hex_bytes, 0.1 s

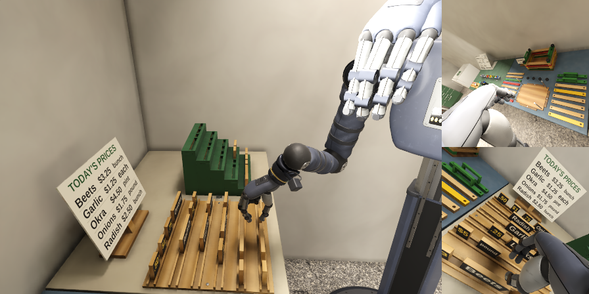R 87 524 646, -1 100 0, -100 -1 8, 22, tips 15 28 125, 24 65 125, 6 66 126, -10 40 66, -21 40 59. L 202 97 361, 0 100 0, 72 0 69, 96, tips 15 12 123, 21 -106 124, 4 -106 125, -13 -107 122, -28 -104 102. Base. Camera 633, -1 41 91, 100 3 0

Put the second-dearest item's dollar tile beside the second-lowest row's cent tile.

92B7D281C800800800C58800800800800800800800800800800800800800800800800800800800800800000800800800800800800800800800800800800800800800800800800
